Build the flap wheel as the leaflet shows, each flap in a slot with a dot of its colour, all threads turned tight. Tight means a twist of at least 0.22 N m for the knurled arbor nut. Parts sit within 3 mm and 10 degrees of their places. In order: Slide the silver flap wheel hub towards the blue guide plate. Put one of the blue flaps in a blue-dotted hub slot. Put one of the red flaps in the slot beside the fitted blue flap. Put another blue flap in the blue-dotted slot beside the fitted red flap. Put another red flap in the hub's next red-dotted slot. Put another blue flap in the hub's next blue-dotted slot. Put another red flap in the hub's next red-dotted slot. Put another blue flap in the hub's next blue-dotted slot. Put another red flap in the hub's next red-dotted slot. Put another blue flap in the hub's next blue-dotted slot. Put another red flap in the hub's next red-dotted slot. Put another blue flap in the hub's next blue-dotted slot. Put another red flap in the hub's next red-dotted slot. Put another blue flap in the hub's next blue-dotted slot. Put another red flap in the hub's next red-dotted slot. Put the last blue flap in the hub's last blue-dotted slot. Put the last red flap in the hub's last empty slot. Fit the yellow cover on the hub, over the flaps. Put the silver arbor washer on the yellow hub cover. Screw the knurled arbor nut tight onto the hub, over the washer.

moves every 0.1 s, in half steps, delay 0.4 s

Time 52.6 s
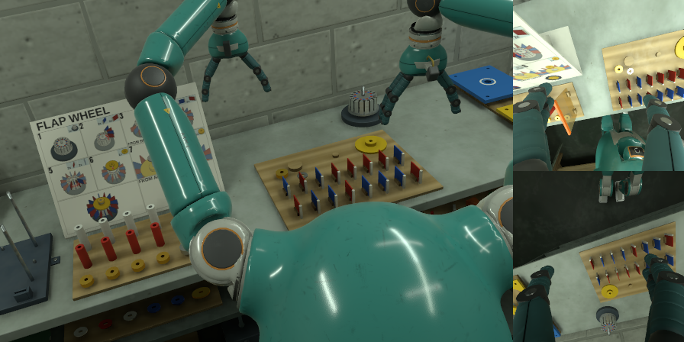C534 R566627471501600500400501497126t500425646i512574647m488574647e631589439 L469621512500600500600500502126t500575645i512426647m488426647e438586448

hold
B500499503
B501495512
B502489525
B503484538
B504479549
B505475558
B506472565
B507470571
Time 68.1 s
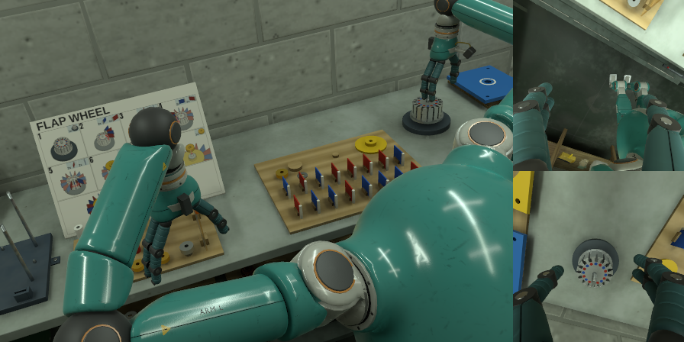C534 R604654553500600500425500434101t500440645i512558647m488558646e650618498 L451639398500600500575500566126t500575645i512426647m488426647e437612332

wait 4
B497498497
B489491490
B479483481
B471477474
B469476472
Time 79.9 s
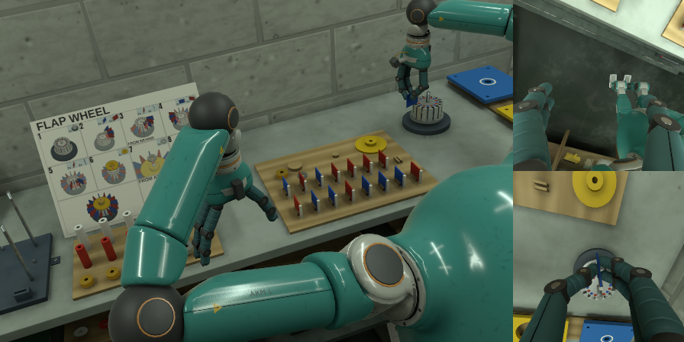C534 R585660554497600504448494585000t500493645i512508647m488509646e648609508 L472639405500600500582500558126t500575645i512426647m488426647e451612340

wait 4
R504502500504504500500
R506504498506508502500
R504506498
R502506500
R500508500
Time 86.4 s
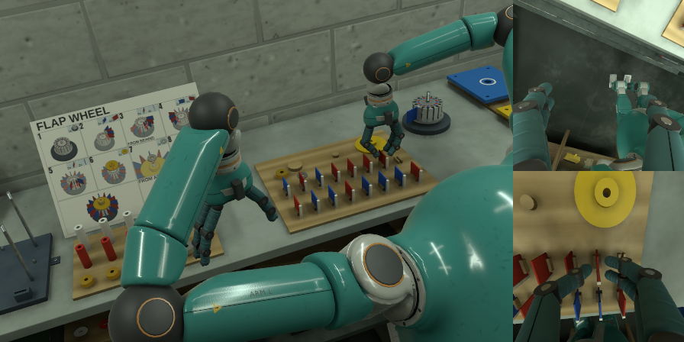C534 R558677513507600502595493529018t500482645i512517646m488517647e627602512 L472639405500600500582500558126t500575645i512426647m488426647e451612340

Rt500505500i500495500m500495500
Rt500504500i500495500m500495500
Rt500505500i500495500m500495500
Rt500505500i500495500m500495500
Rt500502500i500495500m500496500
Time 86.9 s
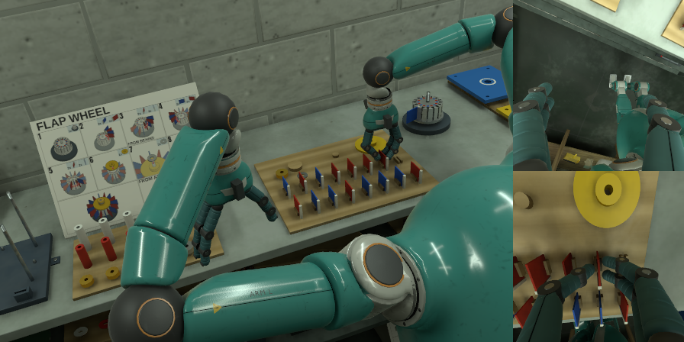C534 R558679513507600501595493529008t500487645i512513646m488512647e627603512 L472639405500600500582500558126t500575645i512426647m488426647e451612340

Rt500503498i500497498m500497498
Rt500507496i500495497m500494497
R500498500t500511494i500493496m500492496
R500492500t500510495
R500482500
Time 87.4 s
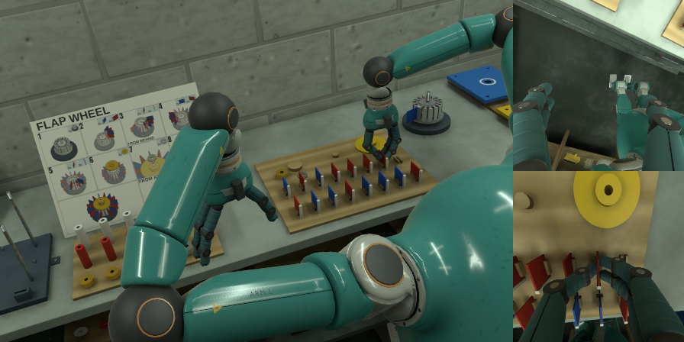C534 R558679513507600502595493529000t500490646i512508647m488507647e627603512 L472639405500600500582500558126t500575645i512426647m488426647e451612340

R500464500
R502446504500498500500
R509438515500488500500e517480487
R518440531502472500500
R535452560502446500500
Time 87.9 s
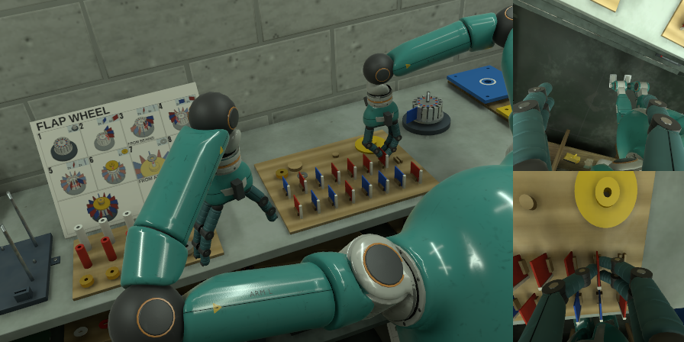C534 R558676513507600502595493529000t500492645i512507646m488507647e627603512 L472639405500600500582500558126t500575645i512426647m488426647e451612340

R549466587500424500500
R558484600500414498500e546540507
R560496602502410498500e539548510
R558500600502412498500e534534504
R557500597502414500500e524520499
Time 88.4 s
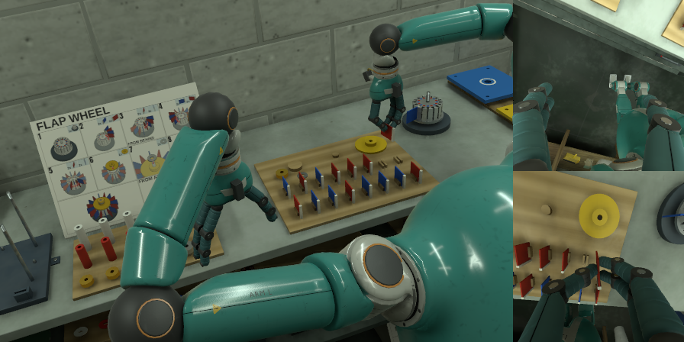C534 R563662523505600504582494556000t500492645i512507646m488507647e633600509 L472639405500600500582500558126t500575645i512426647m488426647e451612340

R551500589502418500500e514514501
R546502577502430498500
R531500556502448498500
R516502529502472498500
R505504510502488500500
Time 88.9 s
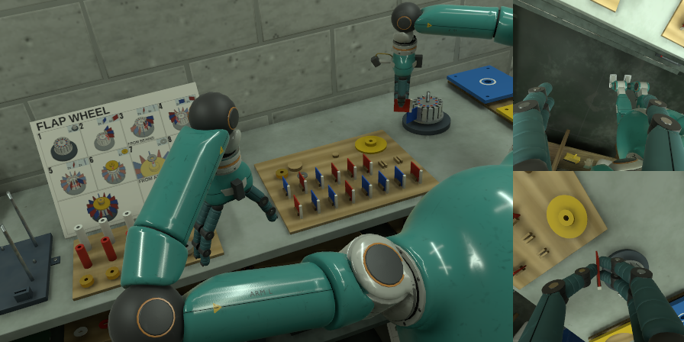C534 R578660550500600506516494598000t500492645i512507646m488507647e643609510 L472639405500600500582500558126t500575645i512426647m488426647e451612340

R500504502
R500504500500500500500
hold
hold
hold
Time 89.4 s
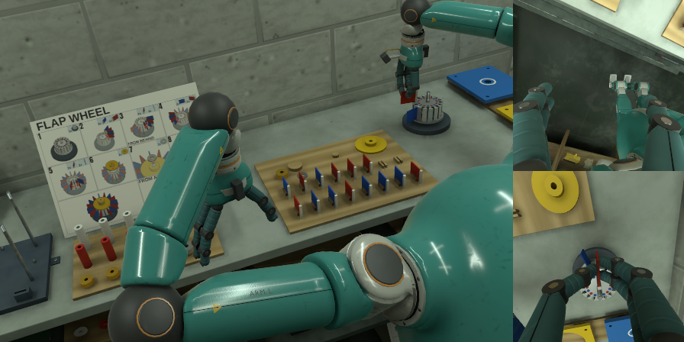C534 R584661560498600506484494598000t500492645i512507646m488507647e644612511 L472639405500600500582500558126t500575645i512426647m488426647e451612340

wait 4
R502502502
R502504502
R502506502
R502506502
R502506500
R500506500t500509496m500491496
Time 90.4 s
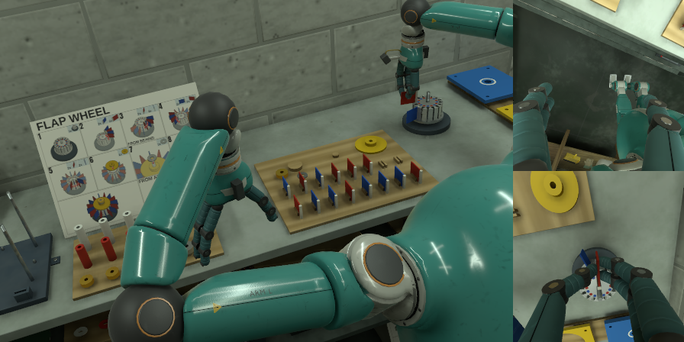C534 R584661560499600506484494598000t500492645i512507646m488507647e644612511 L472639405500600500582500558126t500575645i512426647m488426647e451612340

R500510500
R500512500
hold
hold
hold
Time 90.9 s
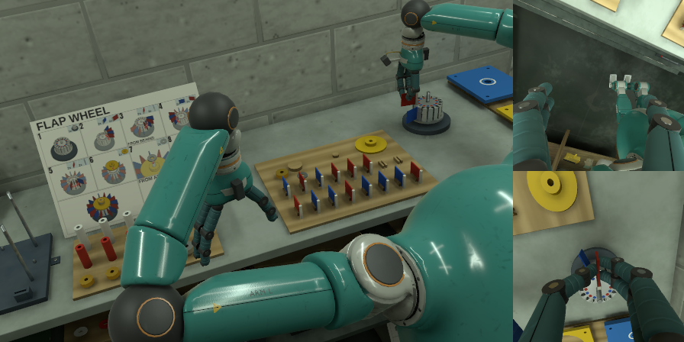C534 R584663561498600506484494598000t500492645i512507646m488507646e644612511 L472639405500600500582500558126t500575645i512426647m488426647e451612340

hold
R500512500
R500522500
R500526500
R500522500
R500516500
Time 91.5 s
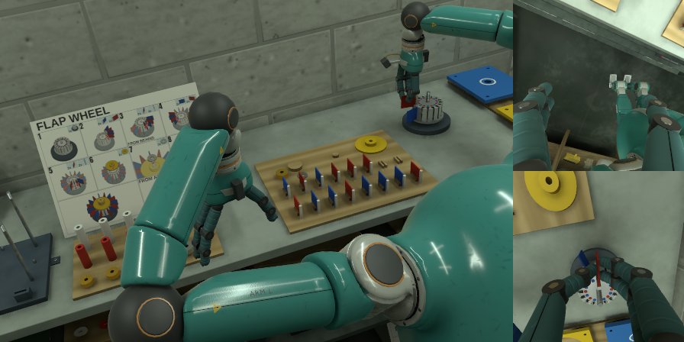C534 R584665561498600506484494598000t500492645i512507646m488507646e644613511 L472639405500600500582500558126t500575645i512426647m488426647e451612340

R500512500t500507497i500495498m500494497
Rt500502499i500498499m500498499
Rt500499500i500501500m500501500
Rt500498500i500502500m500502500
Rt500497500i500503500m500503500
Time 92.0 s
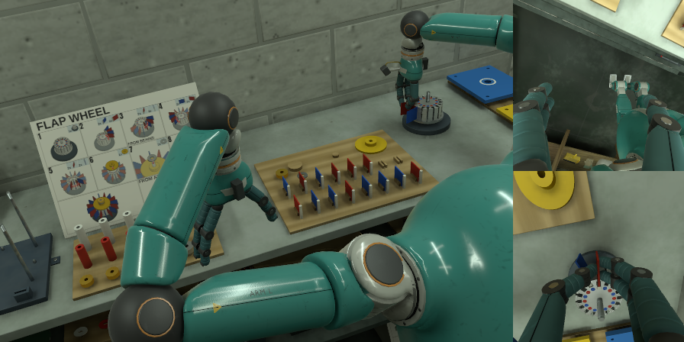C534 R584670561499600506484494599000t500492645i512507646m488507646e645614512 L472639405500600500582500558126t500575645i512426647m488426647e451612340

hold
Rt500499500m500503500
Ri500501500
Rt500499500i500501500
hold
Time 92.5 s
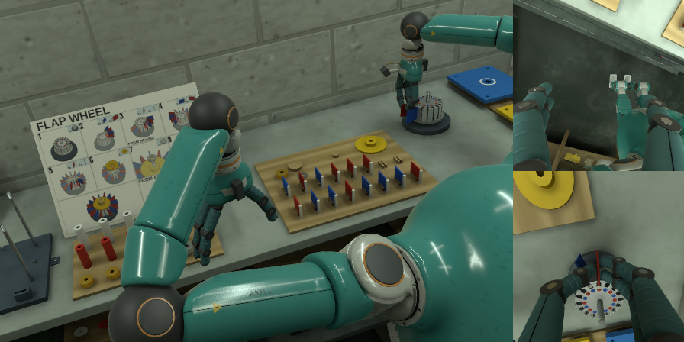C534 R584671561498600506484494599004t500489645i512510646m488509647e645615512 L472639405500600500582500558126t500575645i512426647m488426647e451612340

hold
R500496500i500501500
R500490498
R496478492500504500500
R493470480500512500500t500495500i500505500m500505500
R485474453500530500500
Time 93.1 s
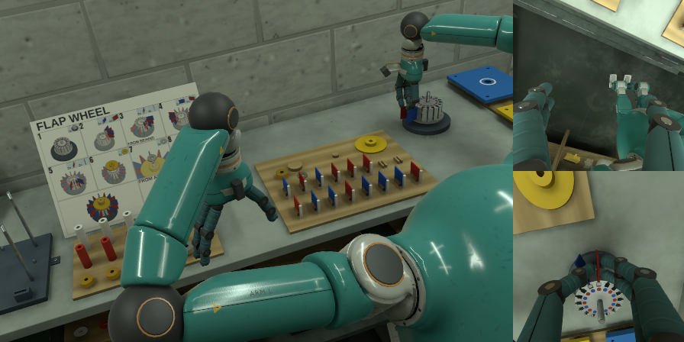C534 R584671561498600506484494599007t500487645i512511646m488512647e645615512 L472639405500600500582500558126t500575645i512426647m488426647e451612340

R476482425500548500500
R468490398500562500500e511482489
R463496384498570502500e503478490
R461500378498576502500
R459500375498578500500
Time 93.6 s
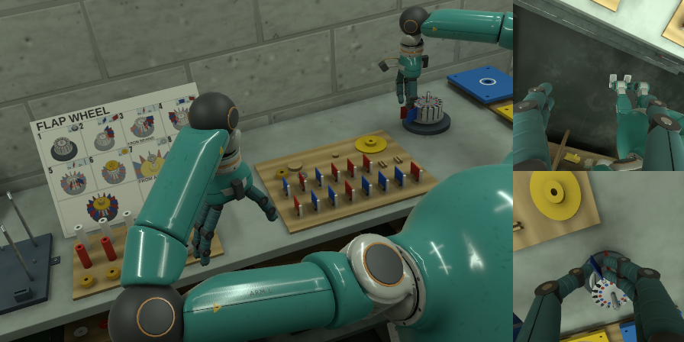C534 R582665553500600507500493600016t500483645i512516646m488515647e646613511 L472639405500600500582500558126t500575645i512426647m488426647e451612340

R459500375498578500500
R461504376496576502500
R463512382498572502500e458474504
R466522396498566500500e452472503
R474532424496548500500
